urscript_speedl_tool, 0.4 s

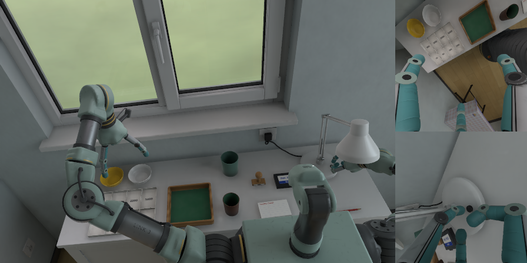R 504 1105 897, -39 70 60, 6 67 -74, 9, tips 0 0 147, 17 9 109, -16 9 108. L -333 708 663, 0 100 0, 100 0 4, 142, tips 0 82 147, 71 -41 147, -71 -41 147. Camera 1158, -8 68 73, 99 11 0

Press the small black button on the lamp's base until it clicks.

speedl(in_tool([0.004, 0.014, 0.017, 0.00, 0.00, 0.00]), a=5) # right
rq_move(238) # right
set_thumb([0.000, 0.000, 0.000]) # right
set_index([0.000, 0.000, 0.000]) # right
set_middle([0.000, 0.000, 0.000]) # right
speedl(in_tool([0.000, 0.000, 0.000, 0.00, 0.00, 0.00]), a=5) # left
rq_move(0) # left
set_thumb([0.000, 0.000, 0.000]) # left
set_index([0.000, 0.000, 0.000]) # left
set_middle([0.000, 0.000, 0.000]) # left
